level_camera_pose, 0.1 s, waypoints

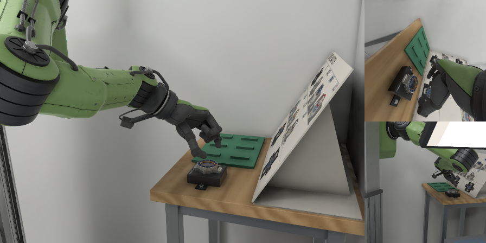R 60 264 682, 56 75 -35, 53 0 85, 37, tips 15 11 112, 15 83 114, 6 43 74, -10 40 65. Base. Camera 331, -1 27 96, 100 3 0
R515566420556575465553500585037t500500500i500500500m500500500r500500500 B500500500

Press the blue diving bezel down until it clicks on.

R515566420556575465553500585036m500501499r500501499
